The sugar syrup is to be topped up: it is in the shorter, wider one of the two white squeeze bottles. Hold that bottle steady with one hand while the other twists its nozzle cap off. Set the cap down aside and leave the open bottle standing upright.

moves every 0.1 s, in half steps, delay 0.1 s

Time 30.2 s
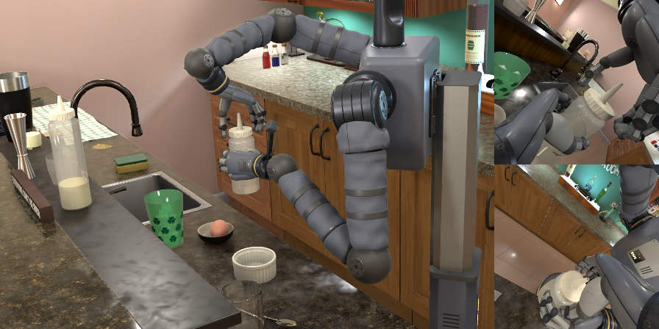C519 R489627681500600500588500548077t515501624i521593626m504593625r488593621l472594607e520567722 L488644683502519598600500498053t514490624i520424626m504422626r487417621l473413610e556676580

hold
Rt500504501m500498500r500497500l500498501
Rt500507501i500496500m500495500r500494500l501496502
Rt500506500m500495500l501496501
Rm500495500r500494500l500496501
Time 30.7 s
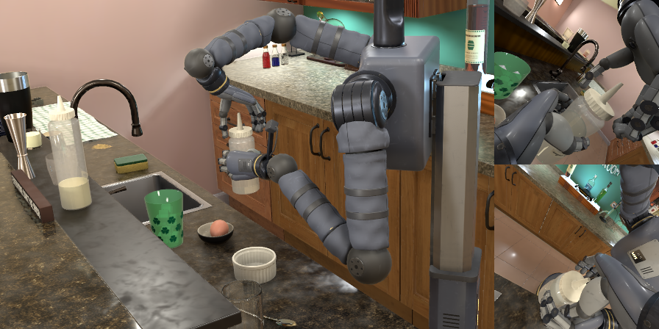C519 R489627681500600500588500548069t515506625i521590626m504589625r488589621l472591609e520567722 L488644683502519598600500498053t514490624i520424626m504422626r487417621l473413610e556676580

Rt500503500i500496500m500495500r500494500l500494500
Rt500504500m500495500r500495500l500494500
Rt500504500i500496500m500495500r500495500l500495500
Rt500504500i500496500m500495500r500495500l500495500
Rt500499500i500496500m500495500r500495500l500495500
